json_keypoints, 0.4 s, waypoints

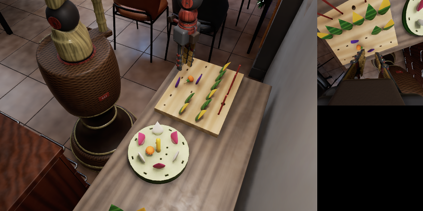R 477 267 1004, 0 1 -100, 2 -100 -1, 34. Base. Camera 935 -266 1640, -46 39 -80, 66 75 -1
{"arm": {"points": [476.7, 266.0, 1124.2, 476.0, 293.4, 1004.4, 477.1, 239.8, 1004.1]}, "base": [0.0, 0.0, 0.000]}

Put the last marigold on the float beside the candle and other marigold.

{"arm": {"points": [473.6, 301.0, 1095.3, 457.3, 328.2, 975.4, 489.7, 274.7, 975.2]}, "base": [0.1, 0.1, 0.000]}
